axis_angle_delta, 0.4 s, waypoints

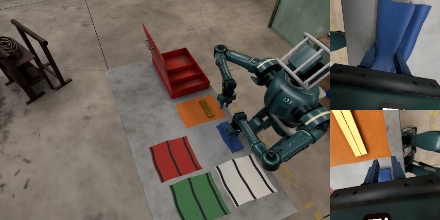R 300 -207 89, 0 0 -100, -100 0 0, 30. L 330 -11 16, -1 0 -100, 100 -1 -1, 44. Base. Camera 987 610 1319, -19 -59 -78, -94 34 -3

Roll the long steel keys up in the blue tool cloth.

left position: 0.0 0.0 0.7; rotation: 0.49 -0.72 -0.50 0.1; gripper: 3.4
base: 0.0 0.0 0.0
